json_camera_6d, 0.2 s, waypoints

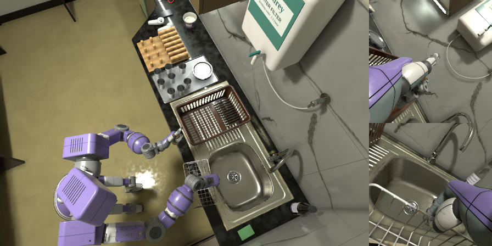R 165 338 1326, 10 33 94, 98 -18 -4, 0, tips 15 44 123, 21 49 125, 4 48 123, -12 46 122. L 14 97 1216, 96 22 -16, -26 92 -29, 0, tips 67 -94 80, 22 -39 60, 5 -38 52, -12 -36 49. Base. Camera 2293, -2 -35 -94
{"right": {"position": [0.165, 0.338, 1.326], "rotation": [-0.153, -0.928, 0.341, 0.983, -0.177, -0.041], "gripper": 0.000, "thumb": [0.015, 0.044, 0.123], "index": [0.021, 0.049, 0.125], "middle": [0.004, 0.048, 0.123], "ring": [-0.012, 0.046, 0.122]}, "left": {"position": [0.014, 0.097, 1.216], "rotation": [-0.088, -0.323, -0.942, -0.261, 0.920, -0.291], "gripper": 0.000, "thumb": [0.067, -0.094, 0.080], "index": [0.022, -0.039, 0.060], "middle": [0.005, -0.038, 0.052], "ring": [-0.012, -0.036, 0.049]}, "base": [0.000, 0.000, 0.000]}

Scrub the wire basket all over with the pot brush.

{"right": {"position": [0.157, 0.321, 1.331], "rotation": [-0.447, -0.830, 0.334, 0.884, -0.468, 0.021], "gripper": 0.000, "thumb": [0.019, 0.070, 0.108], "index": [0.018, 0.029, 0.115], "middle": [0.004, 0.042, 0.120], "ring": [-0.011, 0.042, 0.120]}, "left": {"position": [0.014, 0.097, 1.216], "rotation": [-0.084, -0.320, -0.944, -0.250, 0.923, -0.291], "gripper": 0.000, "thumb": [0.064, -0.096, 0.080], "index": [0.022, -0.043, 0.057], "middle": [0.005, -0.042, 0.053], "ring": [-0.012, -0.038, 0.047]}, "base": [0.001, 0.000, 0.000]}
